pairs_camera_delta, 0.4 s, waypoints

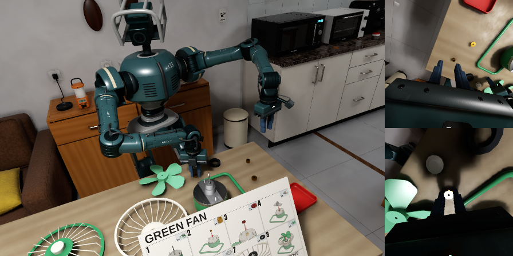R 14 201 1095, 9 85 51, 99 0 -17, 20. L 307 0 1034, 9 85 52, -81 37 -46, 29. Base. Camera 759, -9 -85 -52

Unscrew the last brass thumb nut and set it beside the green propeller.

R: position x=+0 y=+2 z=+1 grip=+15 | L: position x=+0 y=+1 z=+0
